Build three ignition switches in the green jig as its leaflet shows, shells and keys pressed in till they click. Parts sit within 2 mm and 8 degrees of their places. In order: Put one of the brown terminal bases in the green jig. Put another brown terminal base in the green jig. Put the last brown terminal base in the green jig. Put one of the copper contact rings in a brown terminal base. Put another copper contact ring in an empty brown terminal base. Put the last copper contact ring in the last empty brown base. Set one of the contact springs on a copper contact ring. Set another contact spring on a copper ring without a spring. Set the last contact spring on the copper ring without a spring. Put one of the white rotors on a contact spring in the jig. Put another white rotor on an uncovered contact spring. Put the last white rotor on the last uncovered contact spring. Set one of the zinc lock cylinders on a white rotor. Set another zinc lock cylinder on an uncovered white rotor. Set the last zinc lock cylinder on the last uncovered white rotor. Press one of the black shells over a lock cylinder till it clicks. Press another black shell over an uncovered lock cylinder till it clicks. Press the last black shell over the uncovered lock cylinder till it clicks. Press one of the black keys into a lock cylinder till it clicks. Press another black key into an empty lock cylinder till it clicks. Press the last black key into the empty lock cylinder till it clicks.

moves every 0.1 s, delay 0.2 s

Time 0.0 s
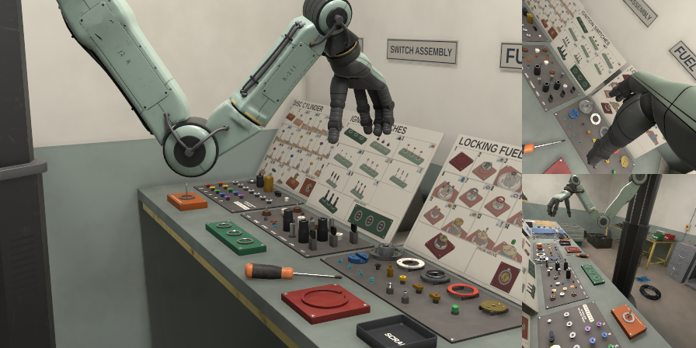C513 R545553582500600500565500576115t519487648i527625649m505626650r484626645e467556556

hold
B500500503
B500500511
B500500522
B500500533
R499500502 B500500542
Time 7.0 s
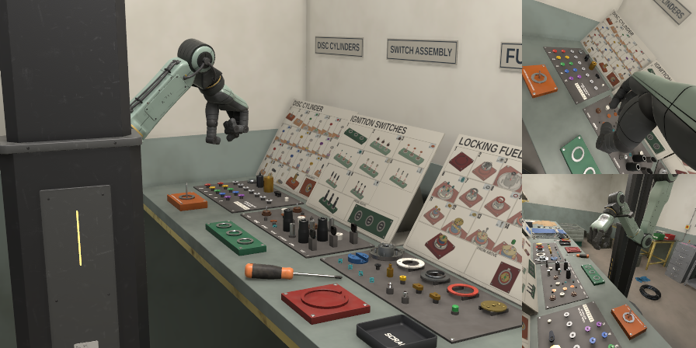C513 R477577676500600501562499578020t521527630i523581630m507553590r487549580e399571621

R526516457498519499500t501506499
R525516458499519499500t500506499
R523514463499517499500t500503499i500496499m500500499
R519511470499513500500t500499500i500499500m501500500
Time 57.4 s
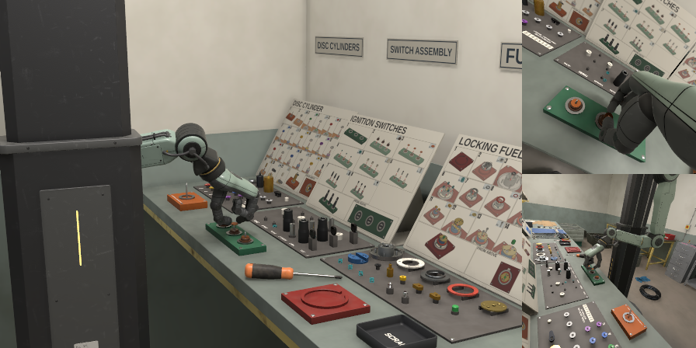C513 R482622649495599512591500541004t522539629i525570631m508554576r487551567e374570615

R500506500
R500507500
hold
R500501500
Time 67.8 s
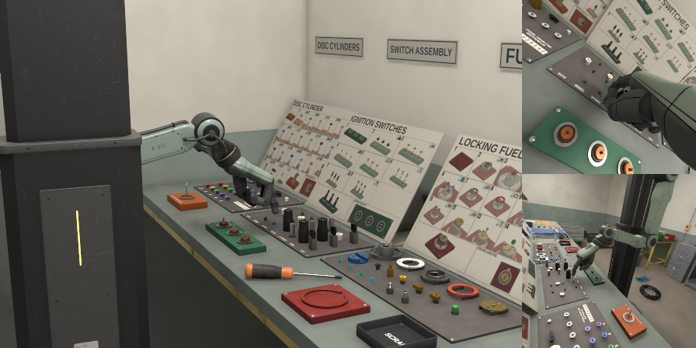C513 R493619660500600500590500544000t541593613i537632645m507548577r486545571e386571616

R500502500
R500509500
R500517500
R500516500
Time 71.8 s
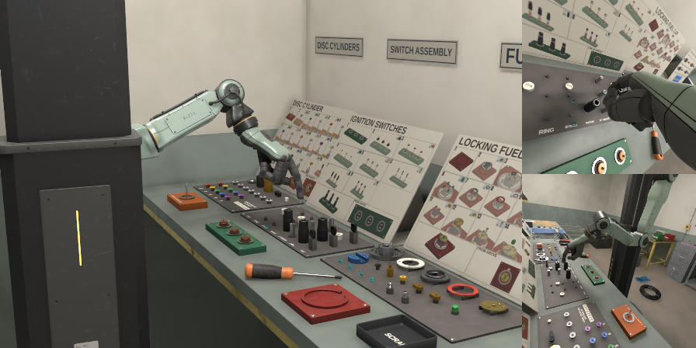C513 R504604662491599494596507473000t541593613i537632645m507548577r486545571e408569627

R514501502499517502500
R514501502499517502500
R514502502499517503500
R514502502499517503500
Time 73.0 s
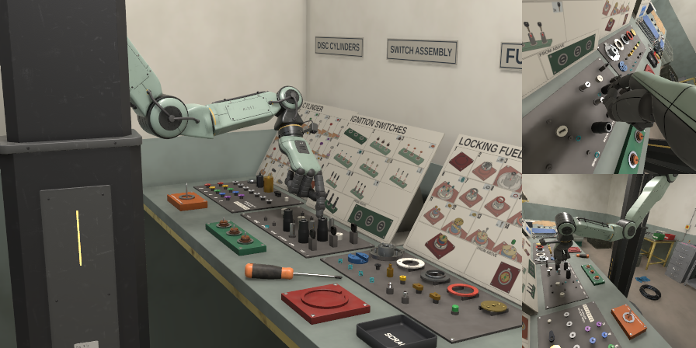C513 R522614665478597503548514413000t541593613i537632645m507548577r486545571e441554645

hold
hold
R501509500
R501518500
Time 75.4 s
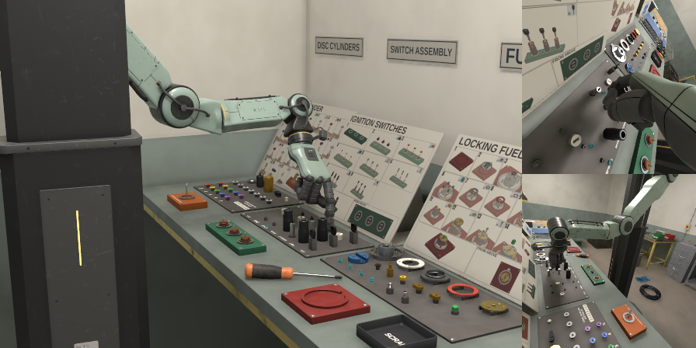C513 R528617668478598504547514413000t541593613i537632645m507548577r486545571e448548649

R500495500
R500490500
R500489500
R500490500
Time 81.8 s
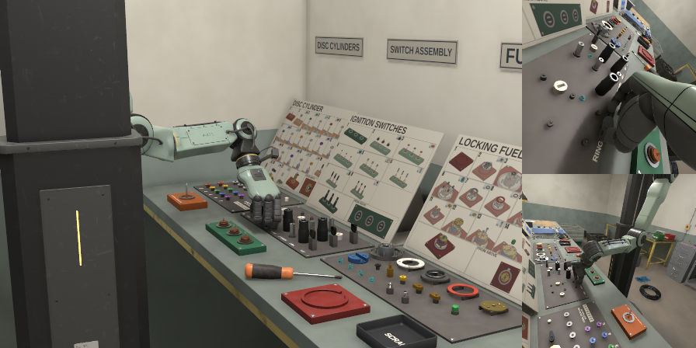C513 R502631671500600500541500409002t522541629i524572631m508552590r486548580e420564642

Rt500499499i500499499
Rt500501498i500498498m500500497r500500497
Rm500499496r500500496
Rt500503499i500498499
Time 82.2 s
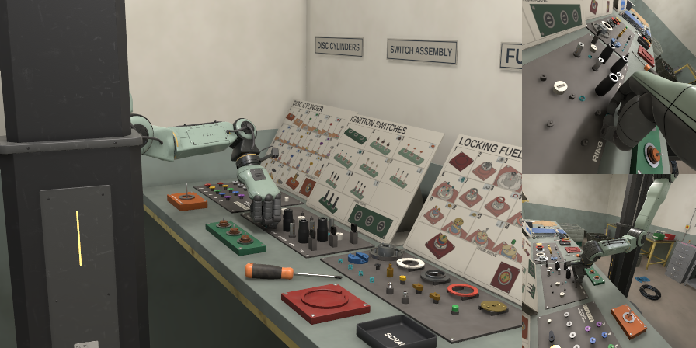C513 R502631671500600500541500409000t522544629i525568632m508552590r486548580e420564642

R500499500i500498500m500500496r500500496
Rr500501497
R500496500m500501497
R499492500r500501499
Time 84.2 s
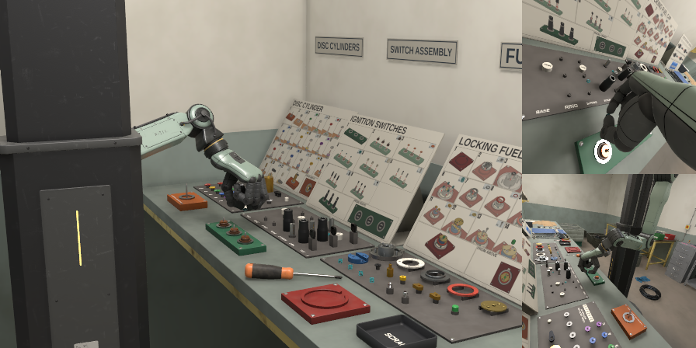C513 R488618668500600500594500467000t522543629i525567631m508552581r486550571e393571619

R489500498501482500500
R489501498501482500500
R489501497500482500500
R489500497500482500500
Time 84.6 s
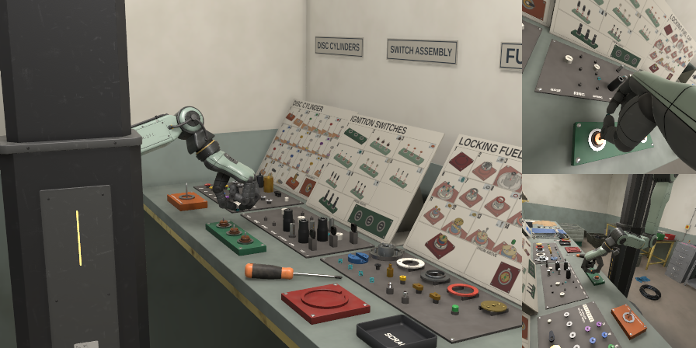C513 R483618667500600500600500494000t522543629i525567631m508552581r486550571e384571612

R489501498500482500500
R489502498501483500500
R491504498501486500500
R494504498500490500500
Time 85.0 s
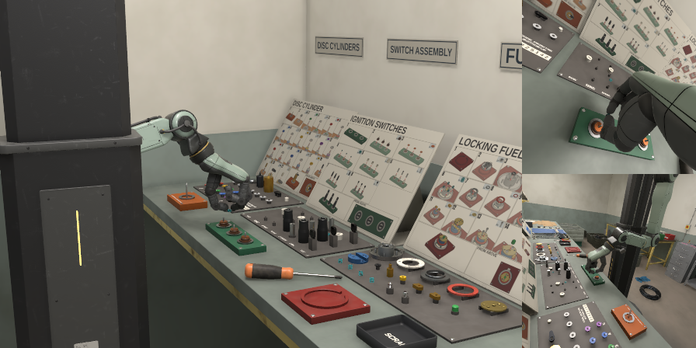C513 R478619665500600499597500522000t522543629i525567631m508552581r486550571e378570609

R497503499500495500500
Rt501503499i500498499
Rr500500501
Rm500500501
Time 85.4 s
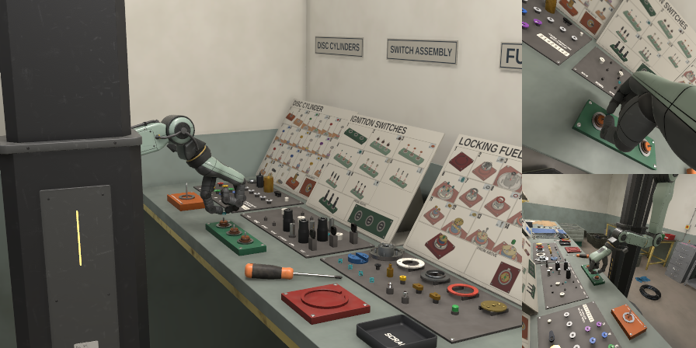C513 R475620665500600500593500538000t522543629i525567631m508552581r486550571e374569608

hold
R500502500r500500501
R499504500
R499504500
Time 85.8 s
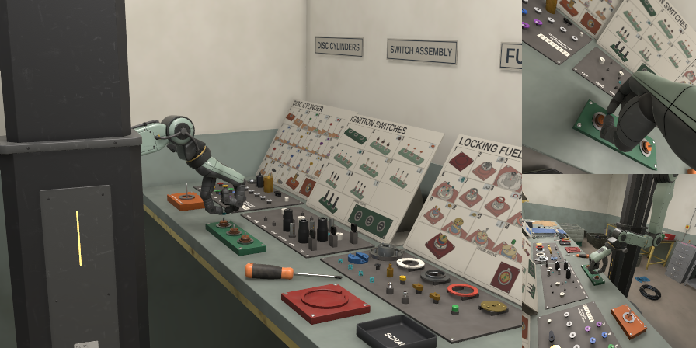C513 R475620665500600500593500537000t522543629i525567631m508552581r486550572e374569608

R500504500
R500504500
R500505500
R500505500
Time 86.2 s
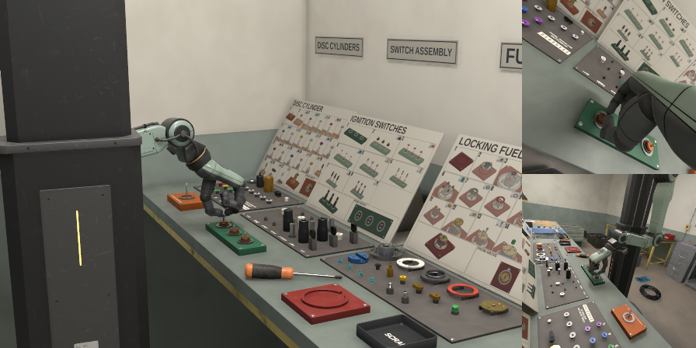C513 R475622665500600500593500537000t522543629i525567631m508552581r486550573e374569608

R500505500
hold
hold
hold
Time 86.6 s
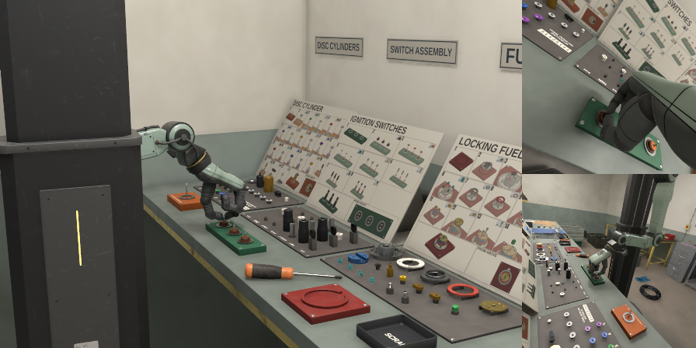C513 R475624665500600500593500537000t522543629i525567631m508552581r486550573e374569608

Rt500501499i500499499
Rt499500500i500499500
Rt500499500i500501500
hold
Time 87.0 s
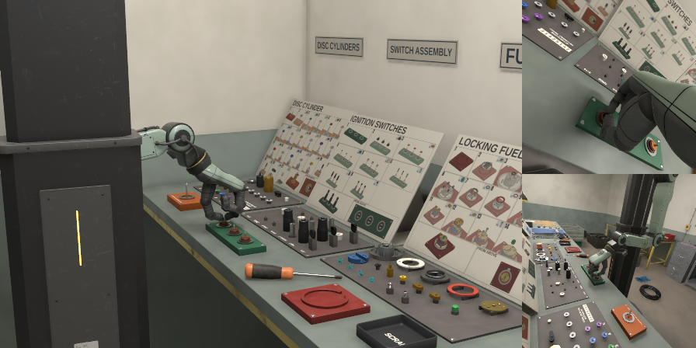C513 R475624665500600500593500537000t522543629i524568631m508552581r486550573e373569608

Rt501498500i500502500
Rt500495500i499505500m500500503r500499503
Rt500497500m500500506r500499505
Rm500500503r500499505
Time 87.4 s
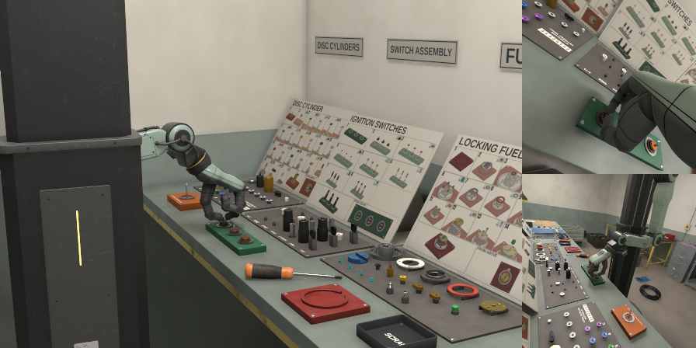C513 R475624665500600500593500537000t523542629i525569631m508552582r486550573e373569608

Rm500500503r500500504
Rm500500503
R501496500
R502489500
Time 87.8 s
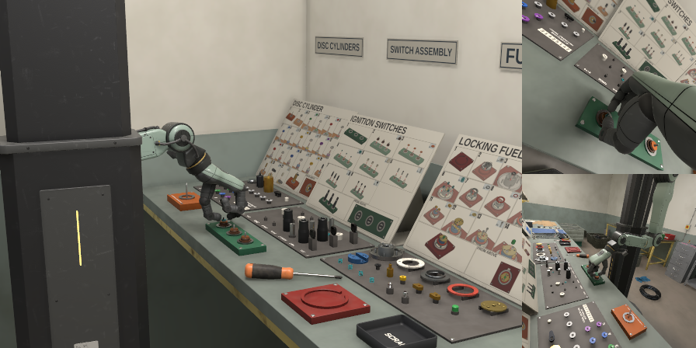C513 R475624665500600500593500537004t522539629i524573631m508552586r486549579e373569608

R512482498m500500501
R527479495
R539482493
R546488492500501501500
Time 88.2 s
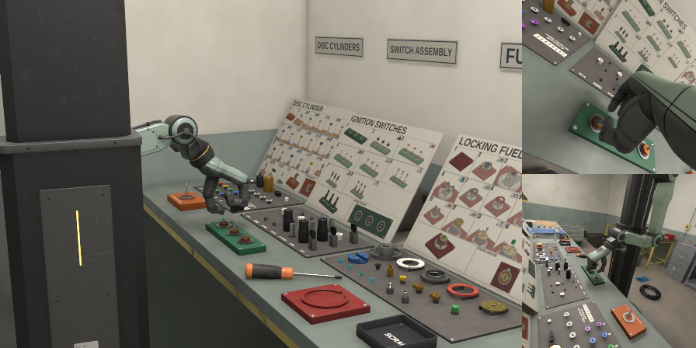C513 R479619664501600500593500537004t522539629i524573631m508552589r486549579e375569609

R548493491
R548495491
R547497491500501499500
R547499491
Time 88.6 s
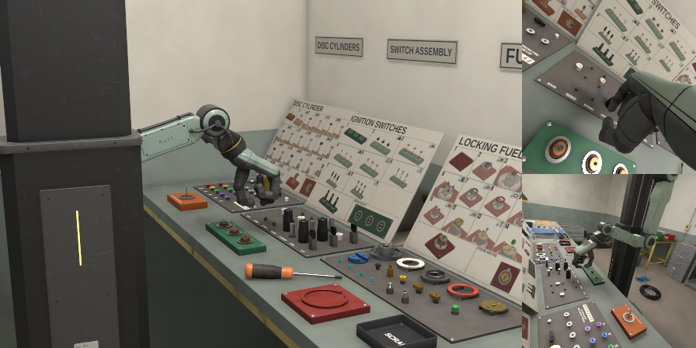C513 R499614661499600500593501537004t522539629i524573631m508552589r486549579e391571617

R548501491
R548502491499501499500
R547505491
R546508492500501499500
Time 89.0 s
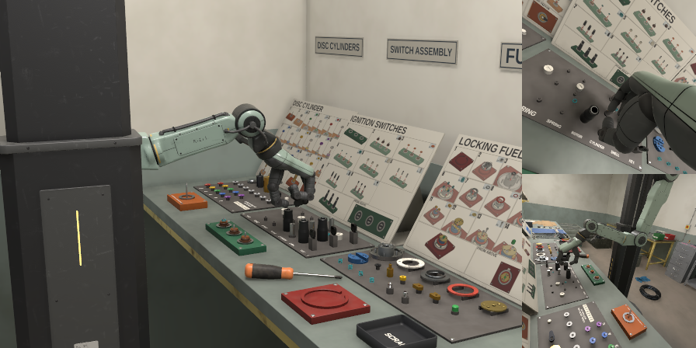C513 R518614657499600500593501536004t522539629i524573631m508552589r486549579e409569622

R538513493
R525518495500501499500
R512517498
R503508500
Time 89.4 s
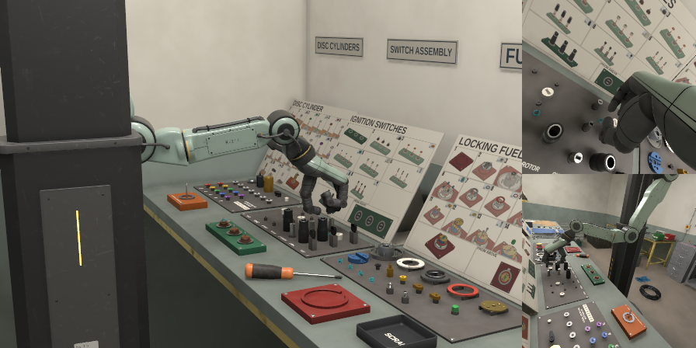C513 R538618654499600500594501535004t522539629i524573631m508552589r486549579e427564624

hold
hold
hold
R500511501
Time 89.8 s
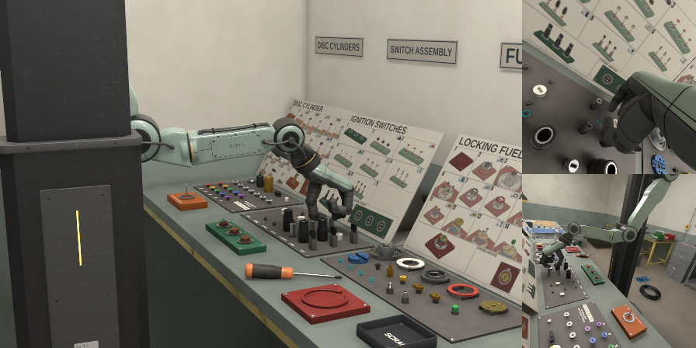C513 R541622653500600500594500534004t522539629i524573631m508552589r486549579e430563624

R500520501
R499519501
R499513500
R499509500
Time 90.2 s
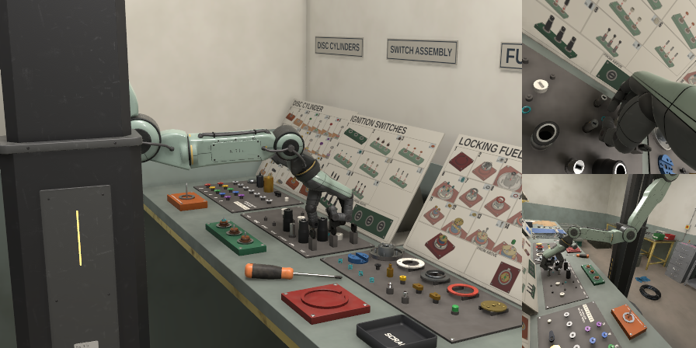C513 R541627653500600500594500534004t522539629i524573631m508552589r486549579e430563624

R500506500
hold
hold
hold
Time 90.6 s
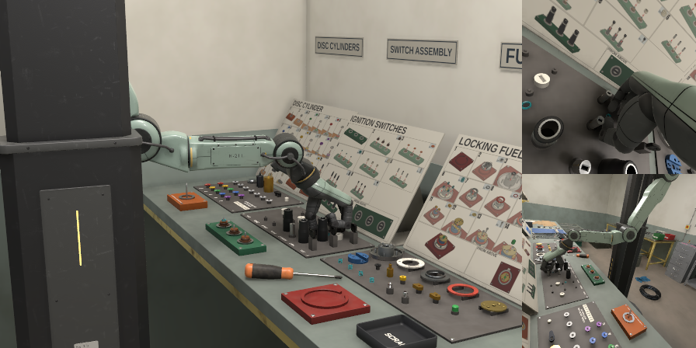C513 R541631653500600500594500534004t522539629i524573631m508552589r486549579e430563624

Rt500503500i501496500
Rt500505500i501495500
Ri501495500
Rt500504500i500495500
Rt500498500i500498500
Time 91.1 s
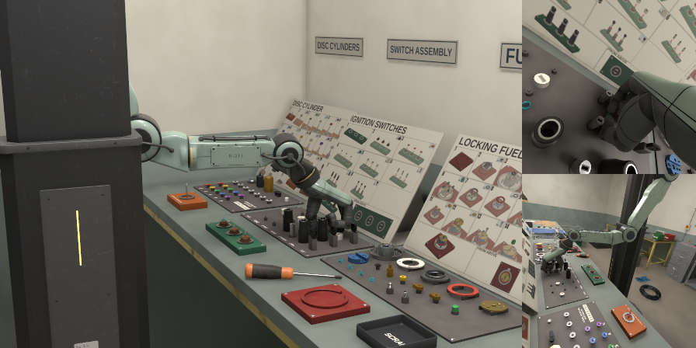C513 R541631653500600500594500534000t522543629i525569631m508552589r486549579e430563624

Rt500501498i500498498m500500499r500500499
Rt500502498i500498498m500500497r500500496
Rt500504498i500497498m500500496
Rt500503499m500500496r500500496
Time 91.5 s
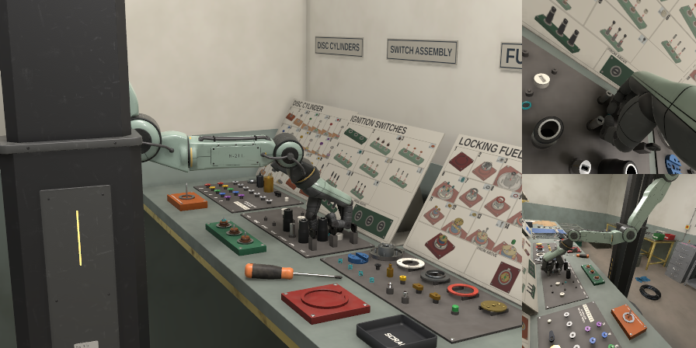C513 R541631653500600500594500534000t522543628i525567631m508552589r486549579e430563624

Ri500498499m500500496r500500497
R500497500r500501497
R500494500
R500488500t500502499
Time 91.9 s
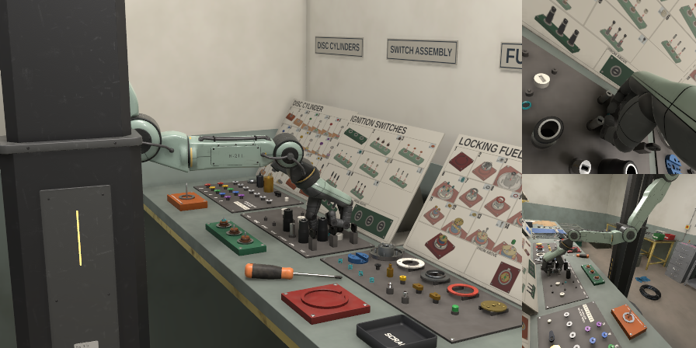C513 R541631653500600500594500534000t522543628i525568631m508552584r486549574e430563624

R500481500
R495473498
R485467494500499500500
R472471489
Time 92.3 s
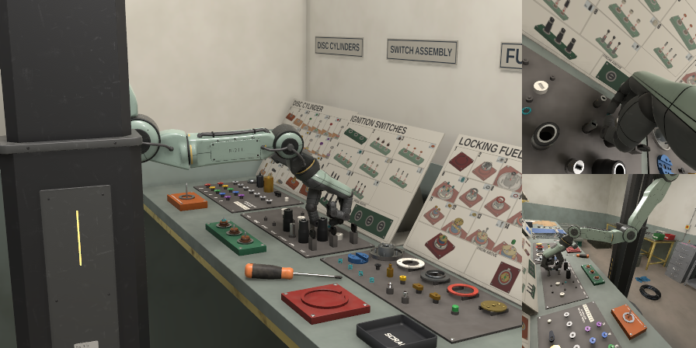C513 R541624653500600500594500534000t522543628i525568631m508552583r486550572e429563624

R460484484500498501500
R453496482500498501500
R452500481500498501500
R452501481500498501500i501497499m500501499
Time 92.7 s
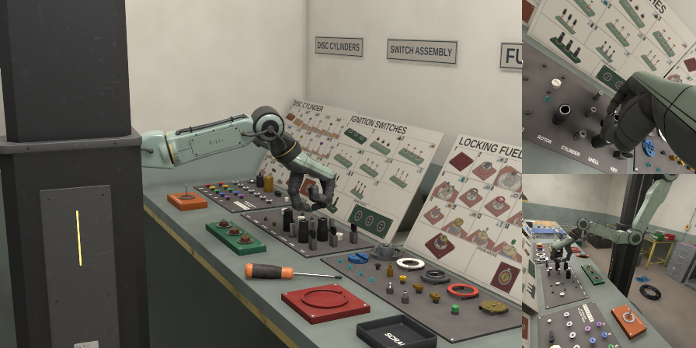C513 R527614648501600500593499536000t522543628i525568631m508552583r486550572e418567621

R452502481500498501500t501503499
R451504482500498501500m500501498r500500499
R452507481500498501500
R459511484t500503499
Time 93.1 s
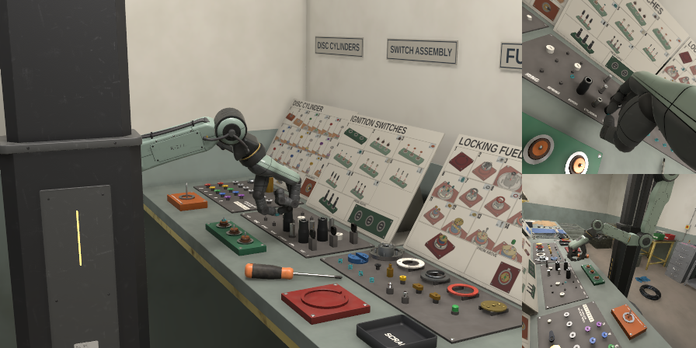C513 R509614640501600500592499539000t522543628i525567631m508553582r486550572e397571618

R471515489500499501500
R484514494t500502499
R494508497
R499502500499500501500m500499501r500500501
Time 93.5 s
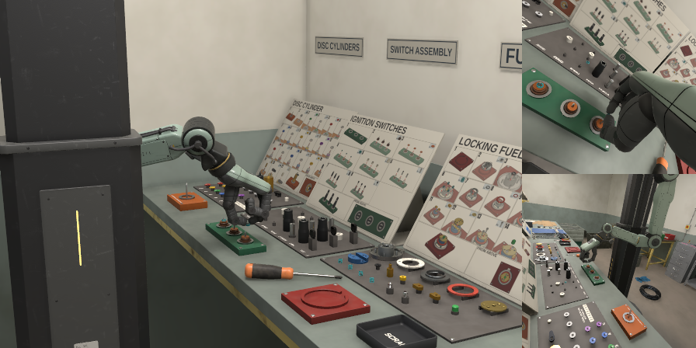C513 R490619633501600501591499541000t522543629i525568631m508553581r486550572e380570618

hold
R499500500
hold
hold
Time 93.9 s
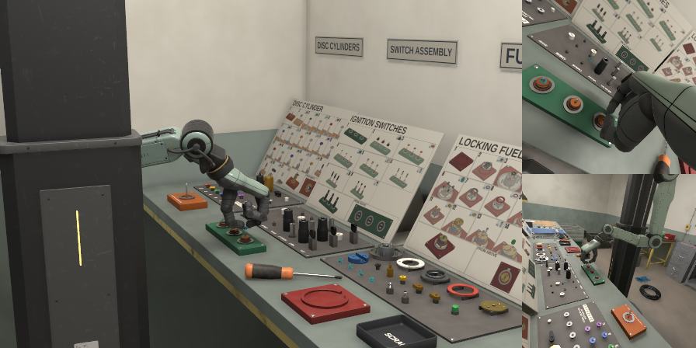C513 R490620633500600500591500541000t522543629i525567631m508552581r486550572e378570618

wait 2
R500502500
R500504500
R500504500
R500504500
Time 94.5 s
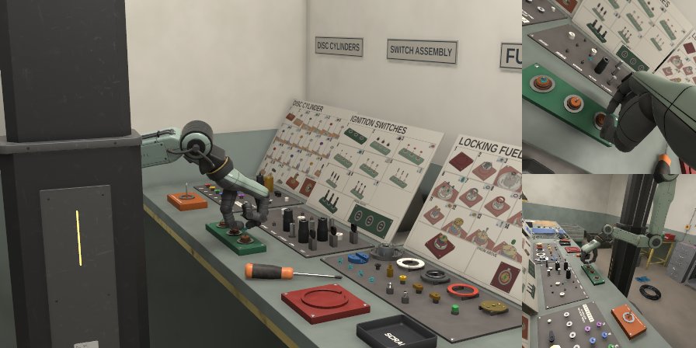C513 R490621633500600500591500541000t522543629i525567631m508552581r486550572e378570618

R499505500
R499505500
R500505500
R500505500
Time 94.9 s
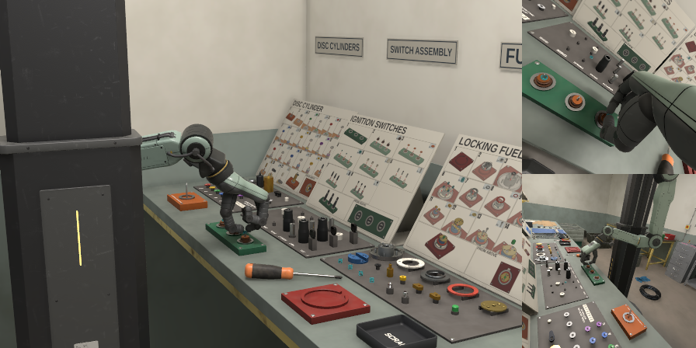C513 R489623633500600500591500541000t522543629i525567631m508552581r486550572e378570618

hold
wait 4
R501500501
hold
hold
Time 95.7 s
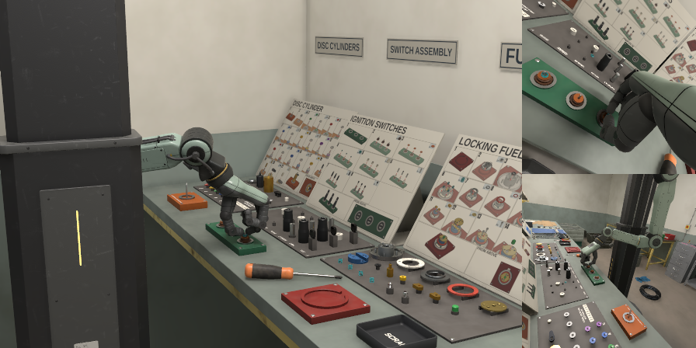C513 R489624633500600500591500541000t522543629i525567631m508552581r486550572e378570618

hold
Rt500501500i500499499
Rt500501500i500499500
Rt500499500i500501500
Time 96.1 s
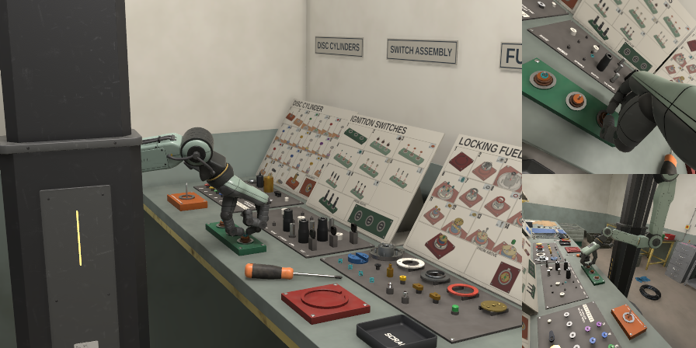C513 R490624633500600500591500541000t522543629i525567631m508552581r486550572e378570618

hold
Rt500498500i500502500
Rt500496500i499506500m500500503r500499503
Rm500500506r500499505
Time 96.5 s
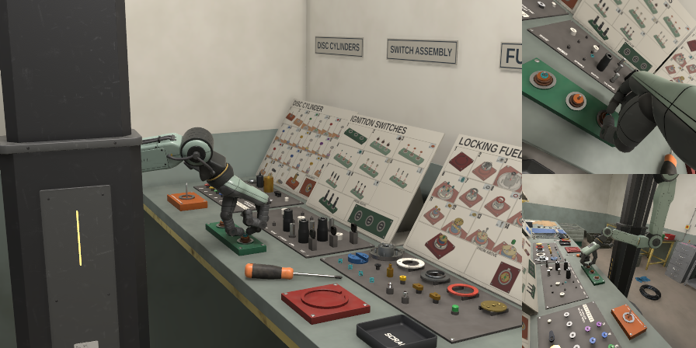C513 R490624633500600500591500541000t522542629i525568631m508552581r486550572e378570618

Rt500498500m500500506r500499505
Rm500500504r500500504
Rm499500502
R500496500500499500500m499500502
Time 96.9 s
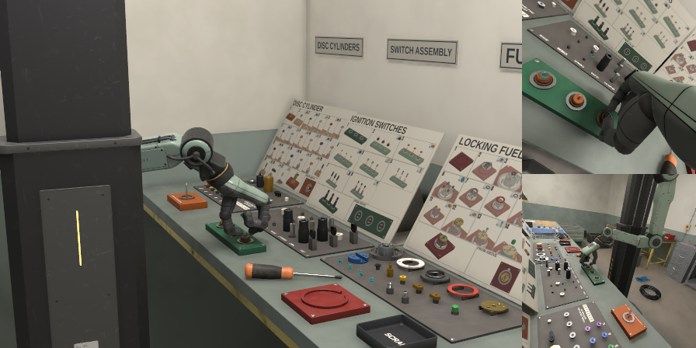C513 R490624633500600500591500541005t522539629i524574631m508552587r486549577e378570618

R501488501500498500500r500500501
R503483505500495500500
R507482511500488500500
R509485514500484500500
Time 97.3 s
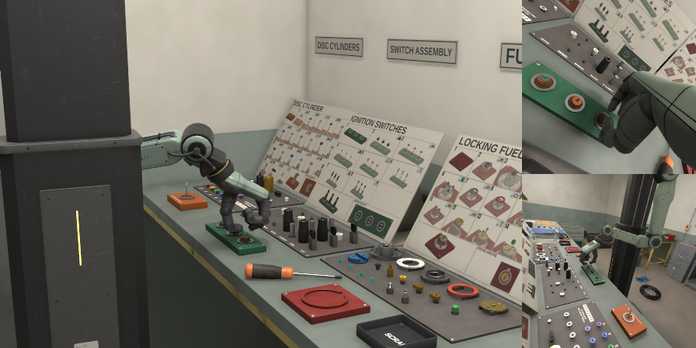C513 R490621634500600500590500543005t522539629i524574631m507552589r486549579e379570618

R510490515501483500500
R510494515501482500500
R510495515500482501500
R510496515500483501500
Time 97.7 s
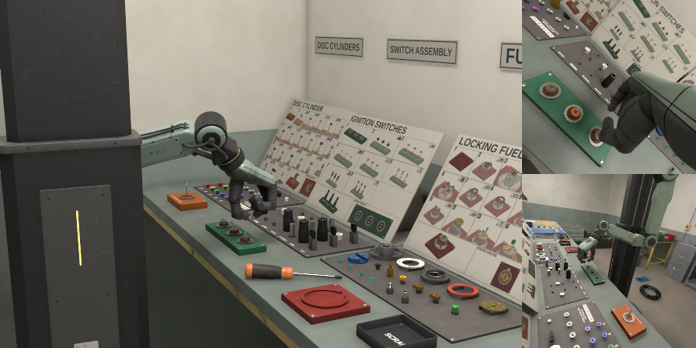C513 R494616640500600500578500563005t522539629i524574631m507552590r486549580e387571617

R510497515501483500500
R509498515501483500500
R509498515500483500500
R509498515500482500500
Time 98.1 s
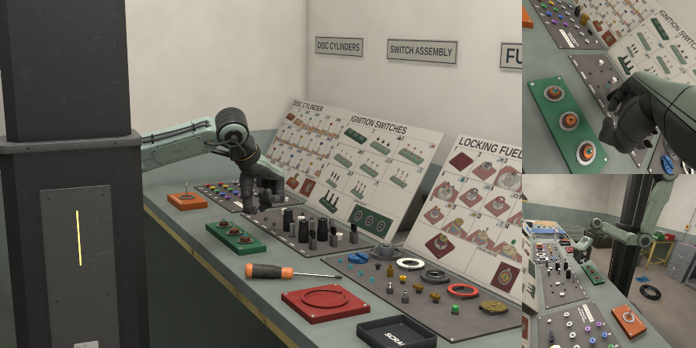C513 R498614647500600500558500582005t522539629i524574631m507552590r486549580e398571617

R510498515501483500500
R510499515501483500500
R509500515500483500500
R509499514500483501500
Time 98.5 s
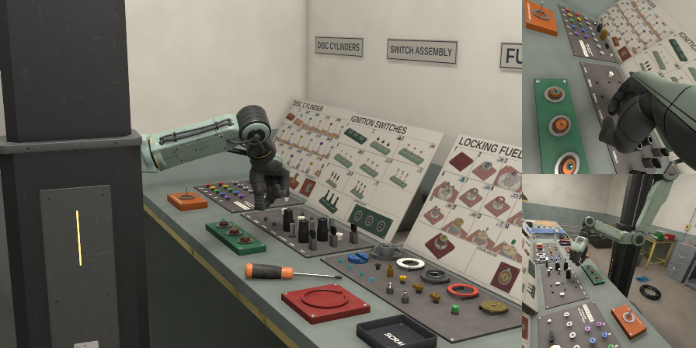C513 R502613653500600500534500594005t522539629i524574631m507552590r486549580e410569618

R510499515501483501500
R510500515501483500500
R509500515500483500500
R509499515500483500500
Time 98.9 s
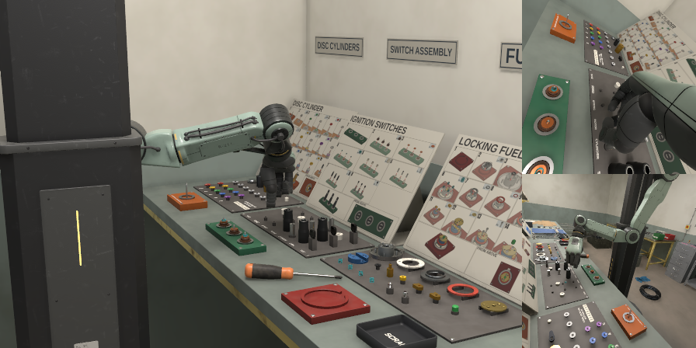C513 R506613660500600500508500600005t522539629i524574631m507552590r486549580e423566620

R510499515500483500500
R510499515500483500500
R510500515500483500500
R509501515501483500500
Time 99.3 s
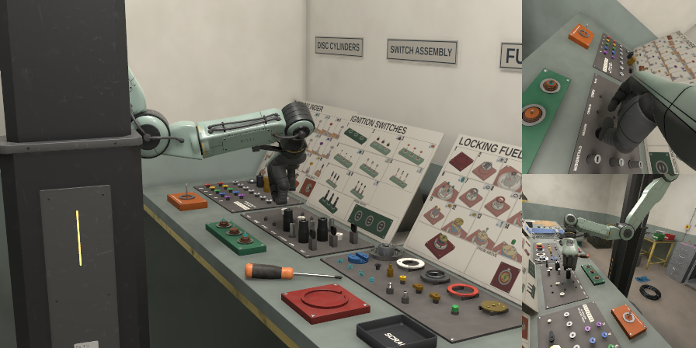C513 R510613666500600500484500599005t522539629i524574631m507552590r486549580e435561624

R509501515501483500500
R510502515500483500500
R510505515500483499500
R507511511500486499500
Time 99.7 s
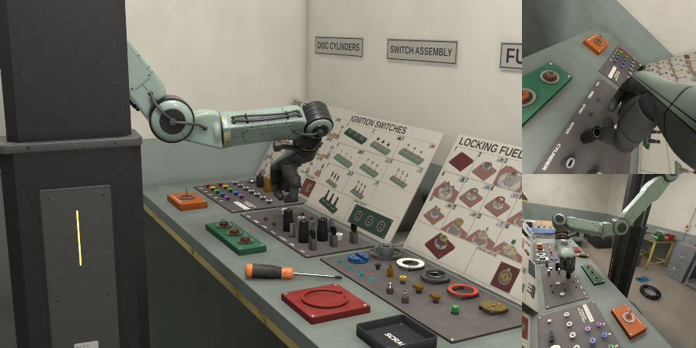C513 R515614674500600500455499590005t522539629i524574631m507552590r486549580e448553629

R503520506500493500500
R501519502500498500500
R500509500
hold
